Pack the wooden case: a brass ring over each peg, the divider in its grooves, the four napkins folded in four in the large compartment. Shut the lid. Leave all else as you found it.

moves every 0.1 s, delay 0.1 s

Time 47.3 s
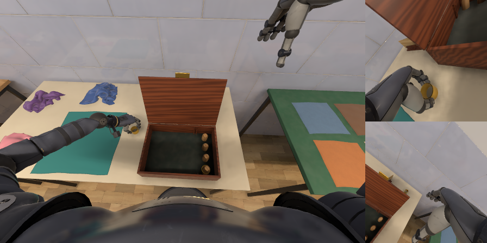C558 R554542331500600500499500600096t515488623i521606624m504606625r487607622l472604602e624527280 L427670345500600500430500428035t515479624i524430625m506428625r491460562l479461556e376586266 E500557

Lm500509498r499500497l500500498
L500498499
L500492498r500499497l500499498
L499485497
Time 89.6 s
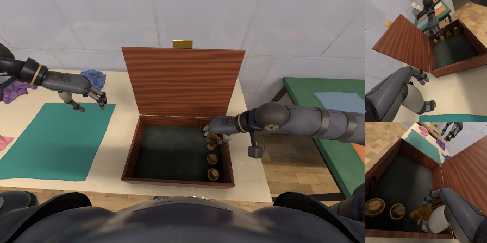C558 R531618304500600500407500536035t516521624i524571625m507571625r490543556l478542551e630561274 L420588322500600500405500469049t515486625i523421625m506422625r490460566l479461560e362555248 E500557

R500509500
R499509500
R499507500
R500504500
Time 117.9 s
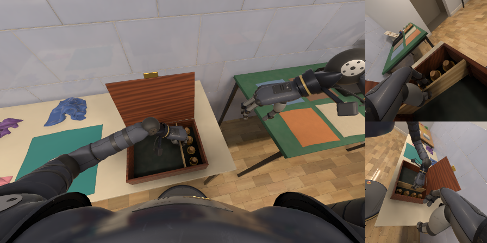C558 R563591315500600500402500521049t515515625i524579625m507579625r490540566l478539559e638550252 L497658317506600503401506484000t516461624i525446625m508447625r490457556l478458551e402611274 E500557

L500504499
L500502499500500499500
hold
hold
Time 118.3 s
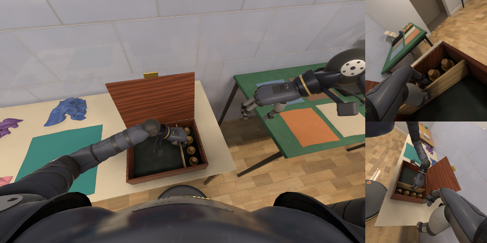C558 R563591314500600500402500521049t515515625i524579625m507579625r490540566l478539559e638550252 L497660317506600502402506484000t516461624i525446625m506447625r490457556l478458551e402611273 E500557

Lt502478491i498508497m499513493
Lt500493498i499503499m499504498
Lt500501500i500499500m499499500
Lt499502500i500498500m498498500
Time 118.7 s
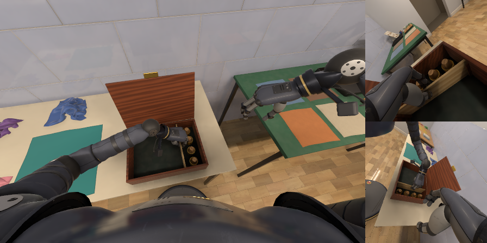C558 R563591314500600500402500521049t515515625i524579625m507579625r490540566l478539559e638550252 L497660317506600502402507484001t517462624i525446626m509447625r490457556l478458551e402611273 E500557

Lt500503500i500497500m500497500
Lt500503500i500496500m500496500
Lt499507500i500492500m499492500r500502504l500501504
Lt499505500i499493500r500501503l500501503
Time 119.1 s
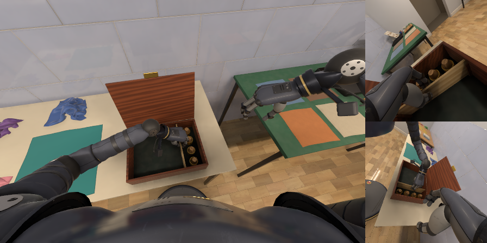C558 R563591315500600500402500521049t515515625i524579625m507579625r490540566l478539559e638550253 L497660317506600503402507484008t516466624i525442626m507443625r490457556l478458551e402611273 E500557

Li499496500m500495500r500502507l501502506
Lm500498500r500501504l501500503
Lr500500504l500499503
Lr500500502l500500502
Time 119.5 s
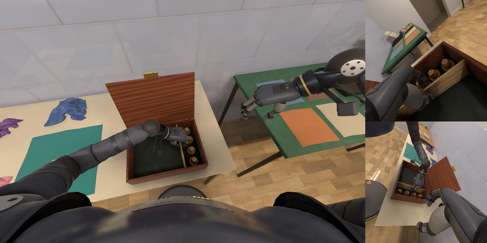C558 R563591315500600500402500521049t515515625i524579625m507579625r490540566l478539559e638550253 L497660317506600502402507484020t515470624i524436626m506436625r490459563l478460557e402611273 E500557

Lr500500502
hold
Lr500500501l501500501
L500499500r500501501l501500501
R500500500500501500500 L500493500
R499499500500502500500t500502500i500499500 L499484500t500501500i500499500m500499500l500501501
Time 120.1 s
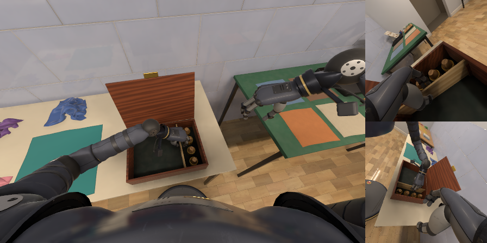C558 R563591315500600500402500521049t515515625i524579625m507579625r490540566l478539559e638550252 L497660317506600502402507484020t515471624i524436626m506436625r490460565l479460559e402611273 E500557

R499498499500503500500t500501500m499499500 L498473500
R499498499500504500500m499500500 L497465500i500499500m500499500
R499498499500504500500t500501500i500499500m500499500 L492462499499498501500t500501500
R498498499500505500500 L485463498499495501500t500501500i500499500m500499500
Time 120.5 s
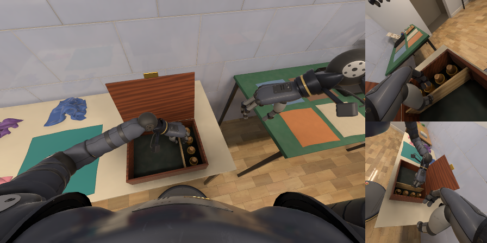C558 R563591314500600500403500526047t515516625i524578625m506578625r490540566l478539559e638550252 L496647317506600503402507483022t515471624i524435626m506435625r490460566l479461560e400608276 E500557

R498497499500505500500t501506499i499497500m500497500r500500499 L477466497499493500500t500501500
R498497499500505500500t500502500i500498500m500498500r500501500 L471469496499492500500t500501500i500498500m500498500
R498498499500505500500t500505499i500497499m500498499 L468471496499492501500t500501500i500499500m500499500
R498498499500504500500t500499500i500499500m500499500r500500501 L468472497499491501500t500502500i500499500m500499500
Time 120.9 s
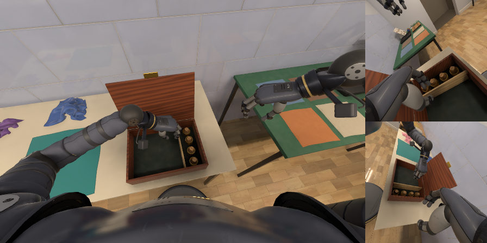C558 R562590314500600500406500534041t515519624i524575625m506576625r490541566l478539559e638550250 L483631315505600502404505471025t515473624i524433626m506433625r490460566l479461560e389600273 E500557

R499498500500504500500 L468472497499491501500i500499500m500499500
R499498500500505500500t500499500i500501500m500501500 L467472496499491501500
R499498499500505500500i500499500m500499500 L467471496499491501500t500501500i500499500m500499500
R499497498500505500500m500500501 L467472496499491501500t500501500i500499500m500499500
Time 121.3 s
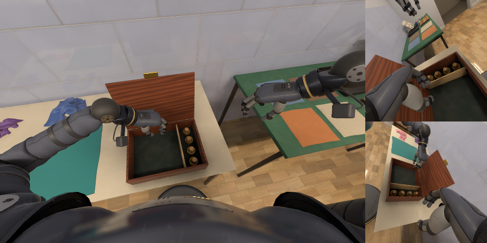C558 R561589314500600500409500541041t515519624i524575625m506575625r490540566l478539559e638550249 L469618314504600502409504458027t515474624i524432626m506432625r490460566l479461560e377588266 E500557

R498497499500505500500t500505500i500497500m500498500r500500499 L467472496499491501500i500499500m500499500
R498498499500505500500t500501500i500498500m500498500 L468472497499491501500t500502500i500498500m500498500
R498498499500504500500t500505499i500498499m500497499 L468471497499491501500
R499498500500504500500t500499500i500499500m500499500 L467471497499491501500
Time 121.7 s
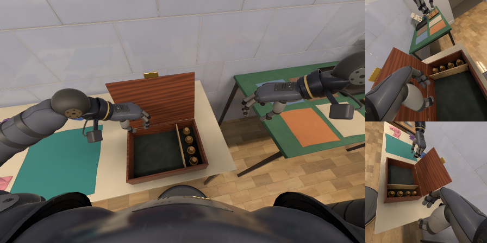C558 R561588313500600500412500547036t515522624i524573625m506573625r490540566l478539559e639550249 L456607312502600501415503447030t515476624i524431626m506431625r490460566l479461560e369577259 E500557

R499498499500505500500t500503500i500499500m500499500 L467472496499491501500
R499498499500505500500t500499501r500500501 L467472496499491501500t500501500i500499500m500499500
R499498499500505500500t500504500i500499500m500498500r499500500 L468472496499491501500
R499498499500504500500t500499500i500501500m500500501r500500501 L471474497500491501500m500499500
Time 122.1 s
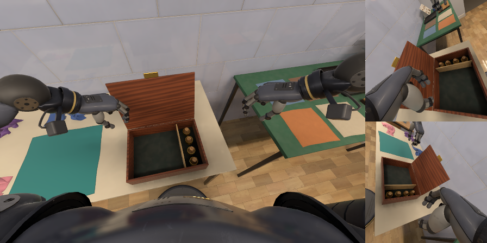C558 R560587313500600500415500553033t515523624i524571625m506572625r490540566l478539559e639549248 L441594310501600500424501436032t515477624i524430626m506429625r490460566l479461560e362556246 E500557

R499498499501503500500i500500501m500499500 L477480498500493500500
R500499500500502500500 L485487499499496500500
R500500500i500499500 L492494500
hold
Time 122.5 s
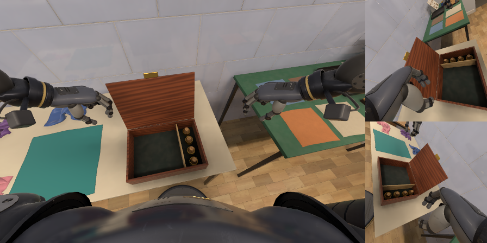C558 R560586313500600500417500556033t515523624i524572626m506571625r490540567l478539559e638549248 L433586310500600500430500429033t514477624i524429626m506429625r490460566l479461560e362537234 E500557

hold
hold
hold
B500500496
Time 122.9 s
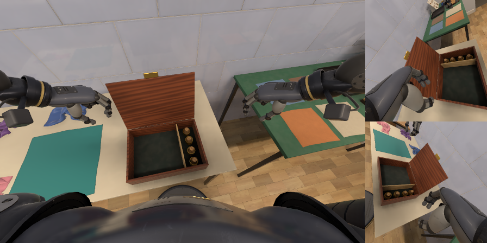C558 R560587313500600500417500556033t515523624i524571625m506571625r490540567l478539559e639549248 L432586310500600500430500429033t514477624i524429626m506429625r490460566l479461560e363537233 E500557

B500500489
B500500480
B500500473
B500500466
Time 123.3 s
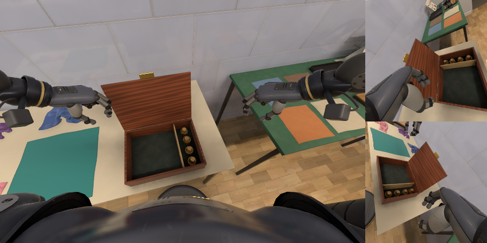C558 R560587313500600500417500556033t515523624i524571625m506571625r490540567l478539559e639549249 L432587310500600500429500429033t514477624i524429626m506429625r490460566l479461560e363537232 E500557

R501500499500501500500 L502499500 B500500459
B500500452
B500500445
R501500500 B500500440
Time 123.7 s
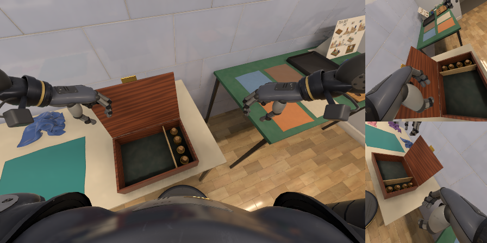C558 R560587313500600500418500557033t515523624i524571625m506571625r490540567l478539559e639549247 L433586310500600500429500429033t514477624i524429626m506429625r490460566l479461560e363537234 E500557

B500500435
L501500500 B500500431
B500500426
B500500423
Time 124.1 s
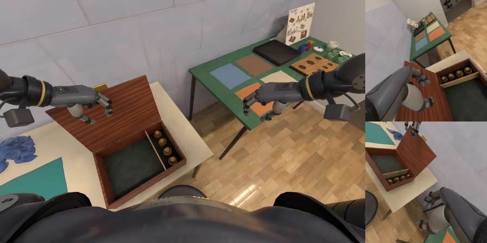C558 R560587313500600500418500557033t515523624i524571625m506571625r490540567l478539559e639549247 L433586310500600500429500429033t514477624i524429626m506429625r490460566l479461560e362538234 E500557

B500500421
B500500419
B500500418
B500500417
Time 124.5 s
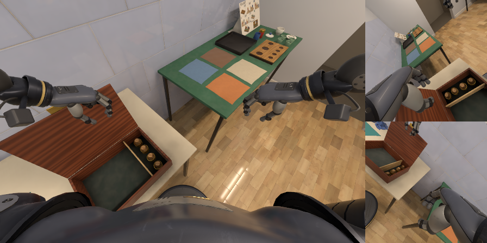C558 R560587313500600500418500557033t515523624i524571625m506571625r490540567l478539559e638549252 L433586310500600500429500429033t514477624i524429626m506429625r490460566l479461560e362538229 E500557

B500500418
B500500419
B500500422
B500500424
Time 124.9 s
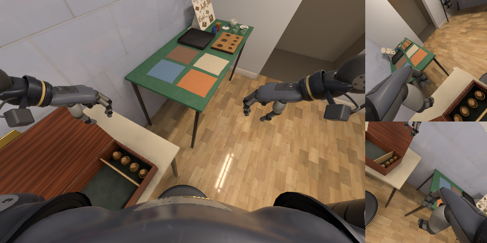C558 R560587313500600500418500557033t515523624i524571625m506571625r490540567l478539559e638549251 L433586310500600500429500429033t514477624i524429626m506429625r490460566l479461560e362538230 E500557

B500500428
B500500432
B500500437
B500500442
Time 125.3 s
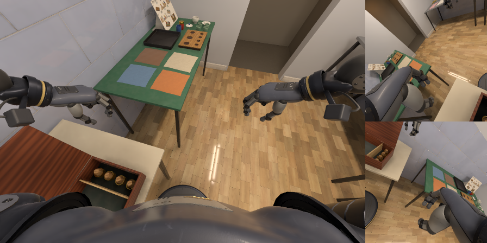C558 R560587313500600500418500557033t515523624i524571625m506571625r490540567l478539559e639549247 L433586310500600500429500429033t514477624i524429626m506429625r490460566l479461560e362538234 E500557

B500500448
B500500454
L499500500 B500500461
B500500468
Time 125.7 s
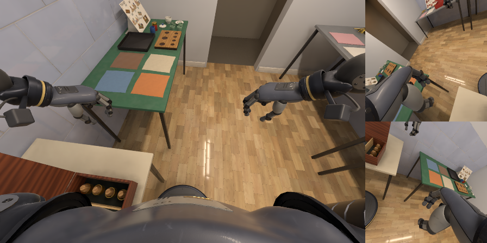C558 R560587313500600500418500557033t515523624i524571625m506571625r490540567l478539559e639549247 L433586310500600500429500429033t514477624i524429626m506429625r490460566l479461560e362538234 E500557

R499499500 L499500499 B500500476
B500500484
R499500501 B500500492
L499500500 B498500497
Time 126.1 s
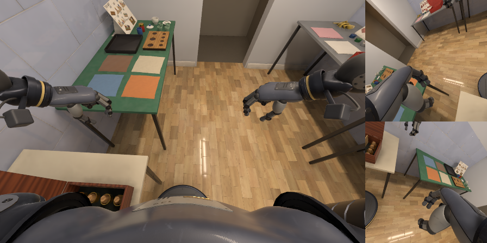C558 R560586313500600500418500557033t515523624i524571625m506571625r490540567l478539559e638549248 L433586310500600500429500429033t514477624i524429626m506429625r490460566l479461560e362537233 E500557

B492500500
B484500501
B475500501
B466500500
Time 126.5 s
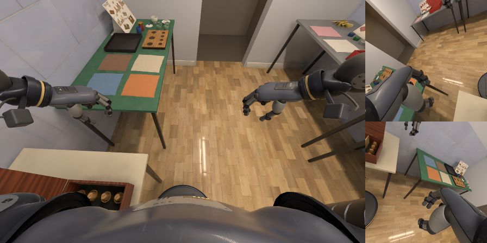C558 R560587313500600499418500557033t515523624i524571625m506571625r490540567l478539559e639549247 L432587309500600499429500429033t514477624i524429626m506429625r490460566l479461560e363537232 E500557

B459500500
L500499497 B453500500
B446500500
B441500500
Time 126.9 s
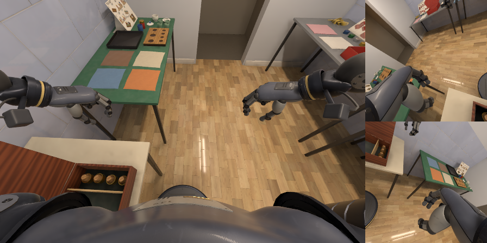C558 R560587313500600499418500557033t515523624i524571625m506571625r490540567l478539559e639549247 L432587309500600499429500429033t514477624i524429626m506429625r490460566l479461560e362537233 E500557

B437500500
B434500500
B432500500
B431500500
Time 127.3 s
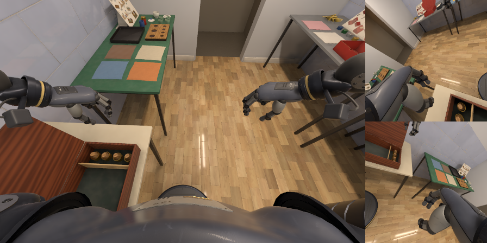C558 R560587313500600500418500557033t515523624i524571625m506571625r490540567l478539559e639549248 L432586310500600500429500429033t514477624i524429626m506429625r490460566l479461560e362537233 E500557

B431500500
B432500500
B435500500
B438500500
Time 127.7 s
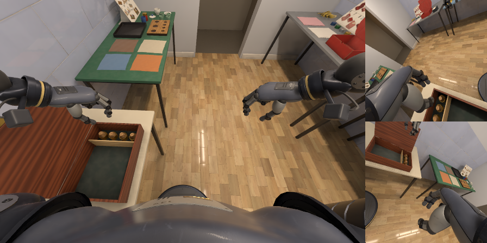C558 R560586313500600500418500557033t515523624i524571625m506571625r490540567l478539559e639549248 L432586310500600500429500429033t514477624i524429626m506429625r490460566l479461560e363537234 E500557

B443500500
B448500500
B455500500
B462500500
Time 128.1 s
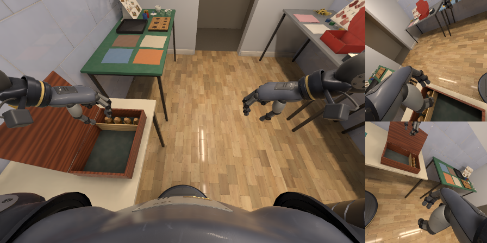C558 R560586313500600500418500557033t515523624i524571625m506571625r490540567l478539559e639549248 L432586310500600500429500429033t514477624i524429626m506429625r490460566l479461560e363537234 E500557

B469500500
B477500500
B486500500
hold
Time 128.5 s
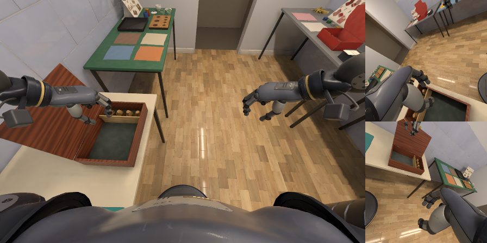C558 R560586313500600500418500557033t515523624i524571625m506571625r490540567l478539559e639549249 L432586310500600500429500429033t514477624i524429626m506429625r490460566l479461560e363537235 E500557

B499500503
B500500509
B500500517
B501500525
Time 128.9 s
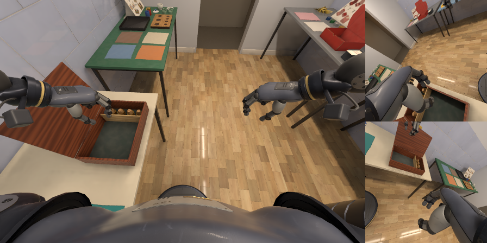C558 R560587313500600499418500557033t515523624i524571625m506571625r490540567l478539559e639549246 L432587309500600499429500429033t514477624i524429626m506429625r490460566l479461560e362537233 E500557

R498499498 L499499498501499500500 B500500531
L499500500 B500500537
R500500501500499500500 B500500543
R500500501 L500500500 B500500549
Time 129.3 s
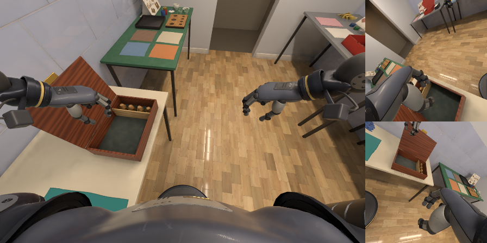C558 R560586313500600500418500557033t515523624i524571625m506571625r490540567l478539559e639549246 L432586310500600500430500428033t514477624i524429626m506429625r490460566l479461560e363536235 E500557

B500500555
B500500560
L499500499 B500500565
B500500569
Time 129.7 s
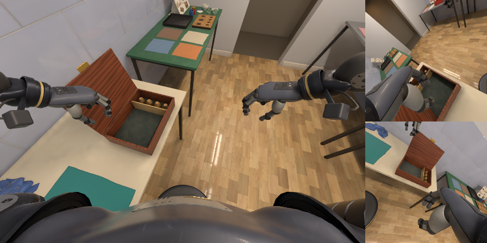C558 R560586313500600500417500556033t515523624i524571625m506571625r490540567l478539559e639549245 L432586309500600500430500428033t514477624i524429626m506429625r490460566l479461560e363536236 E500557

B500500572
B500500575
B500500578
B500500581
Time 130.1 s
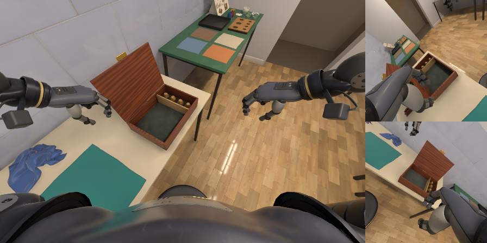C558 R560587313500600499417500556033t515523624i524571625m506571625r490540567l478539559e638549248 L432586309500600500430500428033t514477624i524429626m506429625r490460566l479461560e363536232 E500557

R499500500 B500500582
B500500583
B500500583
L500500499 B500500583
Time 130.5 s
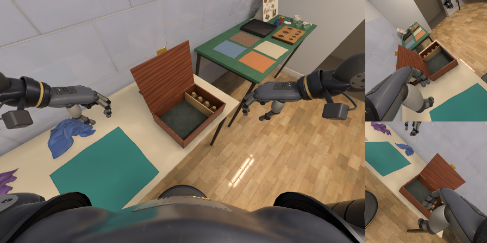C558 R559587313500600499417500556033t515523624i524571625m506571625r490540567l478539559e639549244 L432586309500600500430500428033t514477624i524429626m506429625r490460566l479461560e363536237 E500557

B500500583
B500500581
B500500579
B500500576
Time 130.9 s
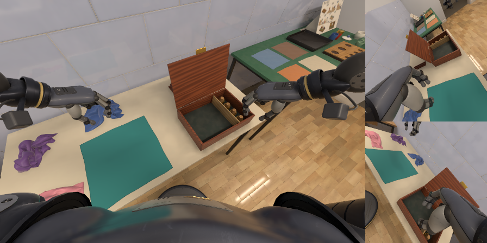C558 R559587313500600499417500556033t515523624i524571625m506571625r490540567l478539559e639549244 L432586309500600500430500428033t514477624i524429626m506429625r490460566l479461560e363535236 E500557

B500500573
B500500569
B500500565
B500500561
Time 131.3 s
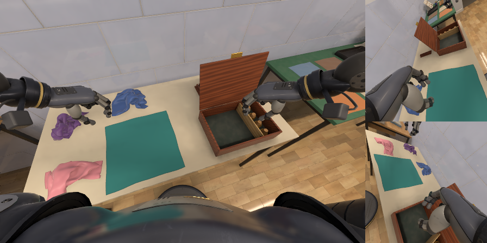C558 R559587313500600499417500556033t515523624i524571625m506571625r490540567l478539559e639549245 L432586309500600500430500428033t514477624i524429626m506429625r490460566l479461560e363535235 E500557

B500500556
B500500550
R501500499 L501500501 B500500544
B500500538
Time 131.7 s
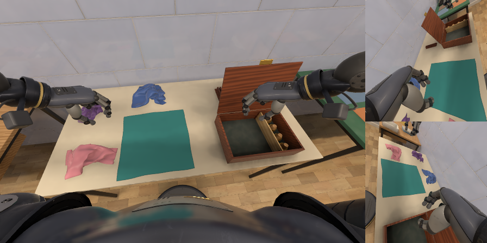C558 R560587313500600499417500556033t515523624i524571625m506571625r490540567l478539559e639549246 L432586309500600500430500428033t514477624i524429626m506429625r490460566l479461560e363535234 E500557

B500500531
B500500525
B500500518
R501500500 L501500500 B500500511
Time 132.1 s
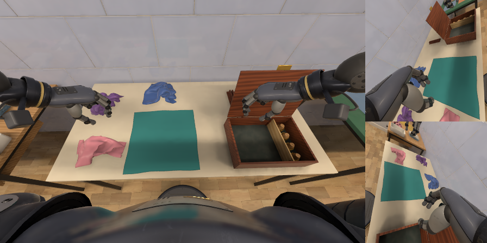C558 R560587313500600500417500556033t515523624i524571625m506571625r490540567l478539559e639549247 L432586309500600500430500428033t514477624i524429626m506429625r490460566l479461560e363536234 E500557

hold
hold
hold
R496506500 L500506499 B500500500
